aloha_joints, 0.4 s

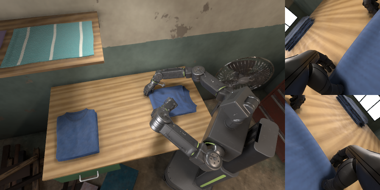R joints 82 34 -99 61 113 -51 -46, 628 -178 17, -4 -8 -100, 45 89 -9, 40, tips 12 13 105, 17 65 105, 4 65 105, -11 66 102, -24 68 92. L joints 102 -2 -124 96 73 -76 136, 473 -31 17, -8 -5 -100, -84 -54 9, 40, tips 12 -13 105, 18 -66 105, 3 -65 105, -11 -66 102, -23 -68 92. Torso joints 679. Base. Camera 253 589 1202, 29 -50 -82, -85 -53 2
[1.778, -0.028, -2.170, 1.683, 1.278, -1.321, 2.367, 0.49, 0.012, -0.013, 0.105, 0.018, -0.066, 0.105, 0.003, -0.065, 0.105, -0.011, -0.066, 0.102, -0.023, -0.068, 0.092, 1.430, 0.596, -1.722, 1.070, 1.976, -0.884, -0.806, 0.49, 0.012, 0.013, 0.105, 0.017, 0.065, 0.105, 0.004, 0.065, 0.105, -0.011, 0.066, 0.102, -0.024, 0.068, 0.092, 0.679, 0.000, 0.000, 0.000]

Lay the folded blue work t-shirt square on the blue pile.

[1.774, -0.039, -2.168, 1.686, 1.278, -1.329, 2.380, 0.31, 0.012, -0.020, 0.105, 0.018, -0.058, 0.105, 0.003, -0.057, 0.105, -0.011, -0.057, 0.102, -0.023, -0.060, 0.092, 1.422, 0.610, -1.716, 1.076, 1.979, -0.883, -0.820, 0.32, 0.012, 0.020, 0.105, 0.017, 0.056, 0.105, 0.004, 0.058, 0.105, -0.011, 0.058, 0.102, -0.024, 0.060, 0.092, 0.679, 0.000, 0.000, 0.000]
